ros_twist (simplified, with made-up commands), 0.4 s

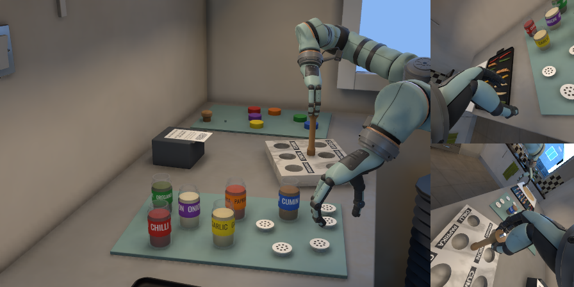R 461 -230 160, 0 -1 -100, 49 87 -1, 21, tips 11 22 104, 20 57 106, 5 55 105. L 696 239 138, 0 0 -100, -100 0 0, 55, tips 12 -5 104, 20 -73 106, 5 -73 105. Base. Camera 1140 850 530, -33 -88 -35, -93 36 -1

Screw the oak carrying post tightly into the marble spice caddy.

right_twist: {linear: {x: -0.001, y: -0.001, z: -0.002}, angular: {x: 0.00, y: 0.00, z: -1.99}}
right_gripper: {position: 0.005}
right_thumb: {thumb_x: 0.004, thumb_y: 0.020, thumb_z: -0.006}
right_index: {index_x: -0.003, index_y: -0.009, index_z: -0.004}
right_middle: {middle_x: 0.000, middle_y: -0.009, middle_z: -0.004}
left_twist: {linear: {x: 0.000, y: 0.000, z: 0.000}, angular: {x: 0.00, y: 0.00, z: 0.00}}
left_gripper: {position: 0.055}
left_thumb: {thumb_x: 0.000, thumb_y: 0.000, thumb_z: 0.000}
left_index: {index_x: 0.000, index_y: 0.000, index_z: 0.000}
left_middle: {middle_x: 0.000, middle_y: 0.000, middle_z: 0.000}
cmd_vel: {linear: {x: 0.000, y: 0.000}, angular: {z: 0.000}}
